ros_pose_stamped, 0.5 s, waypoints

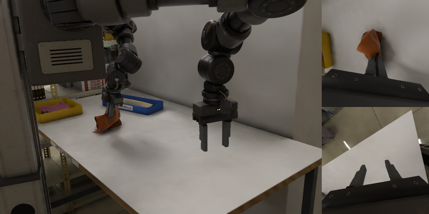R 403 -226 161, 1 0 -100, -100 -4 -1, 55. L 222 429 82, -12 37 -92, 28 -88 -39, 6. Base. Camera 22 -938 514, 29 91 -29, 95 -32 -4
right_pose: {position: {x: 0.4025, y: -0.2255, z: 0.1611}, orientation: {x: -0.721, y: 0.693, z: -0.001, w: 0.003}}
right_gripper: {position: 0.0547}
left_pose: {position: {x: 0.2219, y: 0.4293, z: 0.0816}, orientation: {x: -0.968, y: -0.153, z: 0.033, w: 0.197}}
left_gripper: {position: 0.0056}
base: {forward: 0.0000, left: 0.0000, turn_left: 0.000}

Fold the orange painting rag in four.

right_pose: {position: {x: 0.4023, y: -0.2258, z: 0.1609}, orientation: {x: -0.721, y: 0.693, z: -0.001, w: 0.003}}
left_pose: {position: {x: 0.2342, y: 0.3915, z: 0.0456}, orientation: {x: -0.937, y: -0.148, z: 0.049, w: 0.312}}
left_gripper: {position: 0.0069}
